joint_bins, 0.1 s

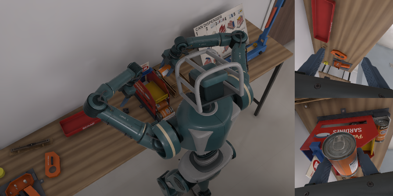R joints 98 47 -92 111 -82 68 149, 455 -101 266, 15 38 -91, -98 -5 -18, 52. L joints 125 34 -117 114 -83 100 -17, 419 228 307, 12 50 -86, -99 -1 -14, 78. Torso joints 460. Base. Camera -443 569 1582, 50 -30 -82, -56 -83 -4

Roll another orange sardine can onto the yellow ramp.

125 125 128 133 124 121 138 99 128 128 128 128 128 128 128 182 128 128 128 128
